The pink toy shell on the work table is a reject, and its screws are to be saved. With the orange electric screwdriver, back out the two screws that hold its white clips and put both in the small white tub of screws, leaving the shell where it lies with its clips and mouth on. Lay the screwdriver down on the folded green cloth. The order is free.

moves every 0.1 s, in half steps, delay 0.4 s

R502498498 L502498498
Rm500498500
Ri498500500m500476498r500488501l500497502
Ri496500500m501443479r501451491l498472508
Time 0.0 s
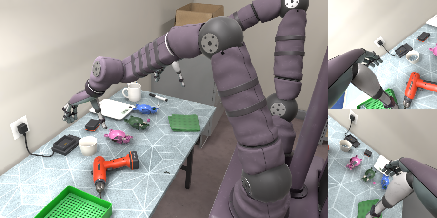C530 R510633545500600500409500542114t515476637i521609641m504609641r487610636l472611618e610539497 L437635461500600500591500458114t515524637i521391641m504391641r487390636l472389618e533544405

Ri495500500m502434452r502429464l501433494
Ri496500500m502455446r504441438l505425460
Rm502483463r502472451l507454439
Rl504488456
Rm500499495r501499492l502502480
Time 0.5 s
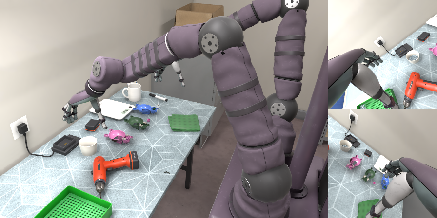C530 R510633545500600500409500542104t515476637i519609641m504580636r488591636l471603622e610539497 L437635461500600500591500458114t515524637i521391641m504391641r487390636l472389618e533544405

Rt500501500i500499500r500500494l501502494 Lt500499500i500501500m500501500r500501500l500501500
R499502494502496502500t500511502i500488500 L503500496500504502500t500489502i500512500m500512500r500512500l501510503
R494508487502488502500t500512502i500488500 L505500493499512506500
R488518473504474503500t500509503i500494501m500500499r500500499l500500499 L510502487498526512500t500491502i500502500m500501500r500505500l500504501
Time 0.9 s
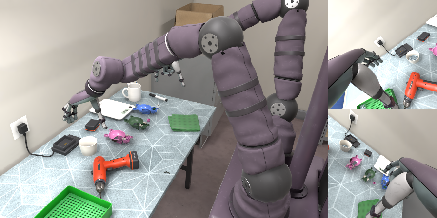C530 R511633545500600500409500542082t515475637i515609641m507536582r491532576l477530569e610539497 L437635461500600500591500458114t515524637i521391641m504391641r487390636l472389618e533544405

R480530458507458505500t500519504i500483501m500500497r500501497l500500497 L518502482494542519500t500481503i500507501m500503500r500502500l500502500
R475542445509444507500t500499500i500499500m500500501r501500500l500499500 L523504475493554523500t500499500i500502500
R471550435511434507500i500501499m500500501r500500501l500500501 L528506470494562529500
R467554432511430509500t500492498i500503499r500500501 L530508468494568531500m500501500r500501500
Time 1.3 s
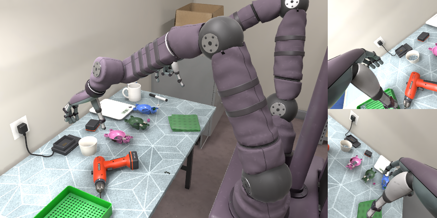C530 R510633545500600500409500541069t515483639i515599641m506535580r491532571l478532563e610539497 L437635460499600500590500456100t515515639i521401641m504400641r487400636l473398621e533543404

R464556426511424511500t500498499i500502499e462522547 L532510466494572535500
R462558424511420511500 L533510461493576537500
R461562418512414513500i500503500 L535510457496578543500t500501500
R459564415512410513500 L538510453496580547500
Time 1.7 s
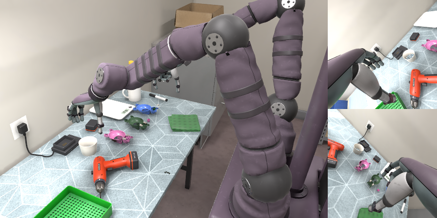C530 R507639538497600504401496517061t515489641i515595641m506535580r491532570l478531562e607539499 L439636457488599498576508436091t515509640i521404641m504403641r488402636l473400621e534541397

R458566413512408513500 L540512450499582551500
R457566415514408512500 L544514448501582552500
R457568415514406512500 L543516446503582554500
R457568417514406512500 L545518444507580554500
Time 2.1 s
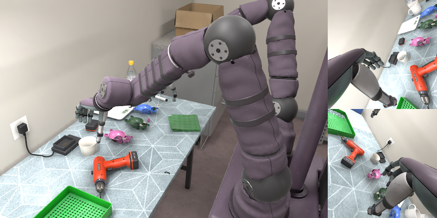C530 R501648527490599508403492477064t515487640i515596640m506535580r491532570l478532563e601543506 L442638452469595502544516412095t515513640i521403641m504403641r488402636l473400621e533539383

R459570417512406513500 L543520440509580555500
R459570417512408513500 L542524438513578555500
R459570417512408513500 L540524436519576556500
R457570417514410512500 L538526435523574555500
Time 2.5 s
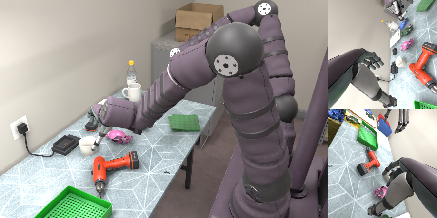C530 R494658515481598508425490434064t515487640i515597641m506535580r491532570l478532563e594552519 L447639446448584519498521402095t515513640i521403641m504403640r488402636l473400621e532539369

R460564423514416512500 L536526435530572557500
R465558430511424511500 L532524435536572556500e405554516
R473546445509440509500 L530526438543570553500
R481534460507456505500 L526526438547568550500
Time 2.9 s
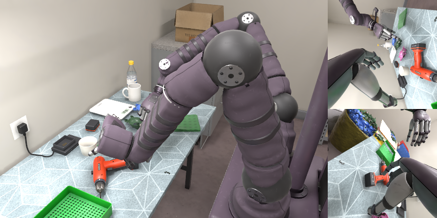C530 R487669502472596502466492406064t515487640i515597641m506535580r491532570l478532563e582564529 L452641439440564547453519414095t515513640i521403641m504403640r488402636l473400621e529541363

R489520477504472503500 L523526445548560544500
L518524451548554540500
L513518464540542531500
L511514474529532522500
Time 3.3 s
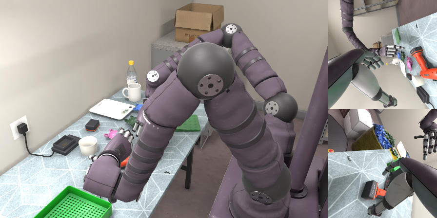C530 R481678491467594495508498400064t515487640i515597641m506535580r491532570l478532563e569576532 L458643431448537577420512441095t515513640i521403641m504403640r488402636l473400621e517548365

L506508485518518514500
R502498500
hold
hold
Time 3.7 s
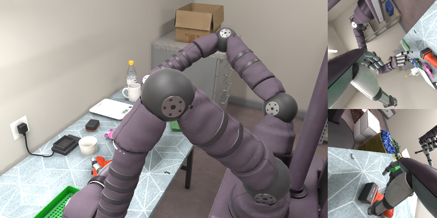C530 R479681488466594493520500402064t515487640i515597641m506535580r491532570l478532563e565579531 L462645424470506595405503469095t515513640i521403641m504403640r488402636l473400621e502561365

hold
hold
hold
R502498500 L504498499
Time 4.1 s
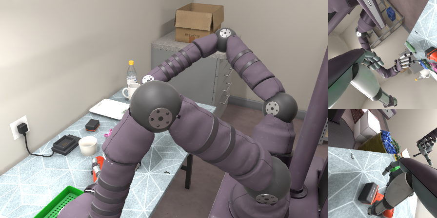C530 R479681488466594493520500402064t515487640i515597641m506535580r491532570l478532563e565579531 L463646423477497597403500477095t515513640i521403641m504403640r488402636l473400621e498565365

R504496499
hold
hold
R502498500
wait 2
R500506500
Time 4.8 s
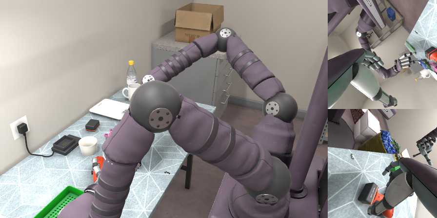C530 R479681488466594493520500402064t515487640i515597641m506535580r491532570l478532563e565579531 L463646423477497597403499477095t515513640i521403641m504403640r488402636l473400621e498565365

R496514499
R490528497
R486542498
R479556497
R477566497
R475568497
R479562495
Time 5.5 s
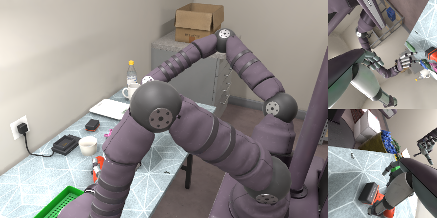C530 R478683487466594493520500402064t515487640i515597641m506535580r491532570l478532563e564580531 L463646423477497597403499477095t515513640i521403641m504403640r488402636l473400621e498565365

R483550496
R488536498
R494520499
hold
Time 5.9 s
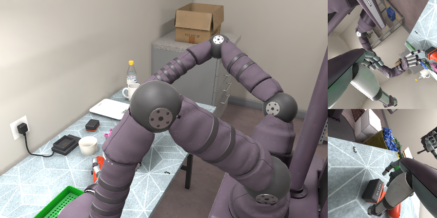C530 R475692487467594493520500402064t515487640i515597641m506535580r491532570l478532563e559587532 L463646423477497597403499477095t515513640i521403641m504403640r488402636l473400621e498565365

R500502500
hold
hold
Rt500505500i500495500
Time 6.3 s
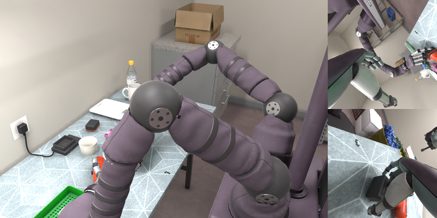C530 R472699487467594493520500402064t515487640i515597641m506535580r491532570l478532563e555592532 L463646423477497597403499477095t515513640i521403641m504403640r488402636l473400621e498565365

hold
Ri500495500
Rt500504500i500495500
Rt500504500i500495500
Rt500504500i500495500
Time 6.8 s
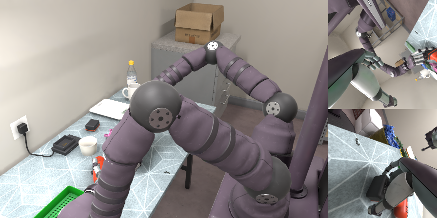C530 R472699487466594493520500402060t515490640i515594641m506535580r491532570l478532563e555593532 L463646423477497597403499477095t515513640i521403641m504403640r488402636l473400621e498565365

Rt500504500i500495500
Rt500505500i500495500
Ri500495500
Rt500504500i500495500
Rt500503500i499500500
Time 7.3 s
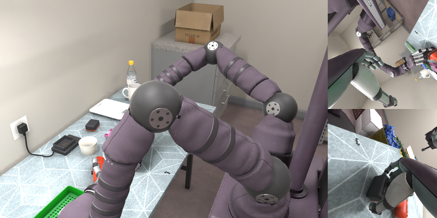C530 R472699487466594493520500402051t515496640i515587641m506535580r491532570l478532563e555593532 L463646423477497597403499477095t515513640i521403641m504403640r488402636l473400621e498565365

Rt500503500i500501500
Rt500503500
Rt500511500i501485498m500500499r500500499l500500499
Rt501526498i502470493m500500496r500500496l500500497
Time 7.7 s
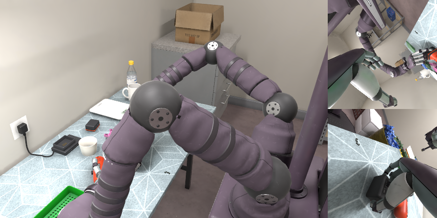C530 R472699486466594493520500402043t515501640i515582641m506535580r491532570l478532563e555593532 L463646423477497597403499477095t515513640i521403641m504403640r488402636l473400621e498565365

Rt502538494i503459487
Rt502538494i503461488m500500496r500500496l500500497
Rt502540493i503461487m500500496r500501496l500501497
Rt503539493l500501497
Rm501500496r500501497l500501497
Ri504460487m501500496r500501497l500501497
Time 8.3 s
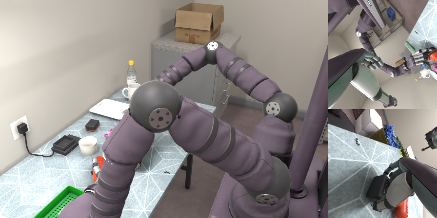C530 R472699487466594493520500402039t515504640i515580640m506535576r491532567l478532560e555593532 L463646423477497597403499477095t515513640i521403641m504403640r488402636l473400621e498565365

hold
Rm500501496r500501497l499501497
hold
hold
